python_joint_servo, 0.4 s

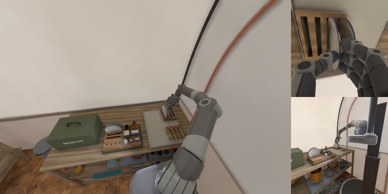R joints 59 72 52 64 -56 72 -122, 688 -321 167, 16 26 -95, 6 96 27, 2, tips 0 -14 176, 30 9 178, 0 12 179, -30 9 178. Torso joints 840. Base. Camera 22 133 959, 74 -21 -64, -27 -96 0
arm.servo_j([1.024, 1.255, 0.904, 1.113, -0.972, 1.258, -2.129])
arm.gripper.move(0.002)
arm.move_thumb(0.000, -0.014, 0.176)
arm.move_index(0.030, 0.009, 0.178)
arm.move_middle(0.000, 0.012, 0.179)
arm.move_ring(-0.030, 0.009, 0.178)
torso.move(0.840)
base.move(0.000, 0.000, 0.000)

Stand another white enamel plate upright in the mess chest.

arm.servo_j([1.027, 1.233, 0.907, 1.119, -0.966, 1.273, -2.132])
arm.gripper.move(0.000)
arm.move_thumb(0.000, 0.005, 0.167)
arm.move_index(0.030, 0.001, 0.174)
arm.move_middle(0.000, -0.002, 0.174)
arm.move_ring(-0.030, 0.000, 0.174)
